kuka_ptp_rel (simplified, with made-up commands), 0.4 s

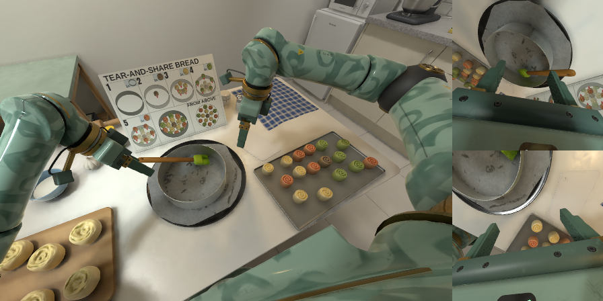R joints 89 53 -75 113 -129 114 -27, 466 -228 197, 2 9 -100, 75 -66 -5, 107. L joints 59 25 -41 104 119 -129 47, 480 82 171, -5 -41 -91, 84 47 -26, 74. Torso joints 280. Base. Head -23 51. Camera 160 -30 549, 57 -25 -78, -40 -92 0

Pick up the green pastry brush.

R: PTP_REL {A1 -4.62, A2 -0.24, A3 6.37, A4 1.14, A5 -2.30, A6 2.72, A7 32.32}
L: PTP_REL {A1 -2.82, A2 -5.59, A3 9.48, A4 -9.37, A5 -1.24, A6 -2.77, A7 -23.04}
L: GRIP(66.0)
